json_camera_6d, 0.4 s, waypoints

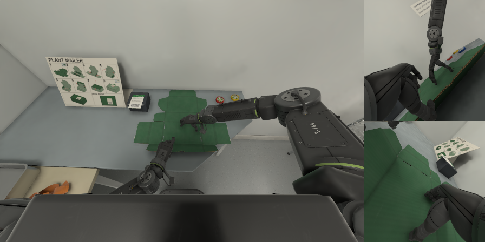R 42 41 730, -1 55 84, -91 -35 21, 81, tips 11 -8 103, 18 89 104, 0 92 105, -11 90 102, -24 88 86. L -46 125 605, 22 -6 97, -26 96 12, 35, tips 14 -5 91, 13 -70 91, 5 -37 62, -9 -34 55, -18 -33 50. Base. Head 0 56. Camera 638, 0 -57 -82
{"right": {"position": [0.042, 0.041, 0.730], "rotation": [-0.409, 0.761, -0.504, -0.913, -0.348, 0.215], "gripper": 0.081, "thumb": [0.011, -0.008, 0.103], "index": [0.018, 0.089, 0.104], "middle": [0.000, 0.092, 0.105], "ring": [-0.011, 0.090, 0.102], "little": [-0.024, 0.088, 0.086]}, "left": {"position": [-0.046, 0.125, 0.605], "rotation": [0.941, 0.275, -0.198, -0.255, 0.959, 0.122], "gripper": 0.035, "thumb": [0.014, -0.005, 0.091], "index": [0.013, -0.070, 0.091], "middle": [0.005, -0.037, 0.062], "ring": [-0.009, -0.034, 0.055], "little": [-0.018, -0.033, 0.050]}, "base": [0.000, 0.000, 0.000], "head": [0.001, 0.977]}

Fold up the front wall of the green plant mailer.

{"right": {"position": [0.042, 0.045, 0.740], "rotation": [-0.407, 0.753, -0.517, -0.913, -0.336, 0.230], "gripper": 0.081, "thumb": [0.015, -0.007, 0.103], "index": [0.018, 0.089, 0.104], "middle": [0.004, 0.089, 0.107], "ring": [-0.011, 0.090, 0.102], "little": [-0.024, 0.088, 0.086]}, "left": {"position": [-0.039, 0.056, 0.651], "rotation": [0.865, 0.413, -0.285, -0.426, 0.905, 0.018], "gripper": 0.025, "thumb": [0.012, -0.014, 0.089], "index": [0.013, -0.071, 0.092], "middle": [0.005, -0.037, 0.062], "ring": [-0.009, -0.034, 0.056], "little": [-0.018, -0.033, 0.049]}, "base": [0.001, 0.000, -0.001], "head": [0.002, 0.977]}
